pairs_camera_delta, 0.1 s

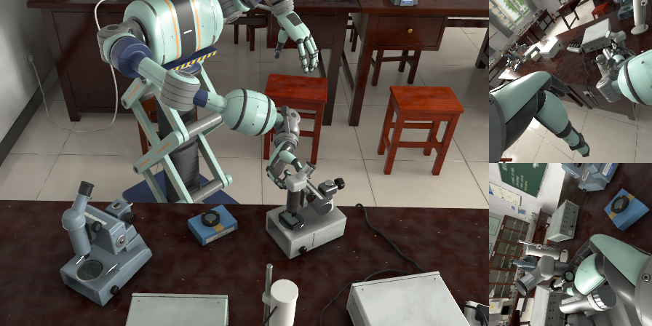R 128 48 1214, 49 56 -67, -79 60 -8, 12, tips 13 27 124, 17 62 124, 7 45 70, -10 42 61. L 137 -291 1376, -1 77 64, -69 -46 55, 96, tips 15 12 123, 21 -106 124, 4 -106 125, -13 -107 122. Camera 975, 1 -77 -63

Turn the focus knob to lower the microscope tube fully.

R: position x=+0 y=+0 z=+0 rotation rx=+0.0 ry=+0.0 rz=+0.0 grip=+4 thumb thumb_x=+2 thumb_y=-3 thumb_z=+0 index index_x=-1 index_y=+5 index_z=+0 middle middle_x=+0 middle_y=+0 middle_z=-1 ring ring_x=+0 ring_y=+0 ring_z=-1 | L: position x=+0 y=+0 z=+0
